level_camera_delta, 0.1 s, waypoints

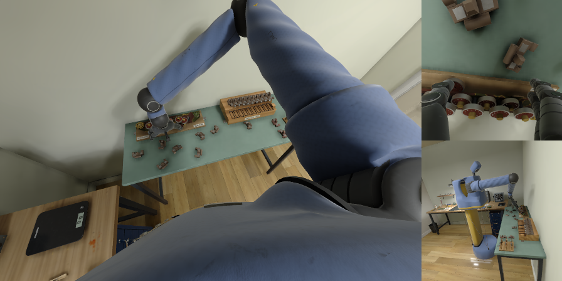R -272 685 503, -21 89 40, -92 -4 -39, 152, tips 0 -90 177, 15 90 178, -15 89 178. Base. Head -16 57. Camera 1527, 0 84 54, 100 0 0

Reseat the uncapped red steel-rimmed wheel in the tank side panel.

R505501497499500501500t500500499i500500499m500501499 B500500500 E502497
